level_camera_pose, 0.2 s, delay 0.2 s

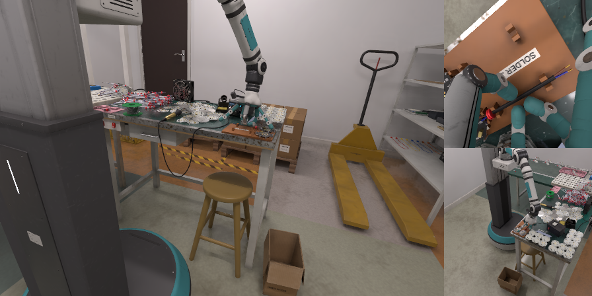R 124 280 929, -10 97 -24, 32 25 91, 16, tips 0 -15 132, 109 -35 133, 9 12 132, -10 15 132, -112 -37 129. Base. Camera 1047, 2 39 92, 100 -6 0
R531570482490597476532525591016t500500500i500500500m500500500r500500500l500500500 B500500500

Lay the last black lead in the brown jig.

R531564482494598481533520592015t500501500i504498496m501500500r501498500
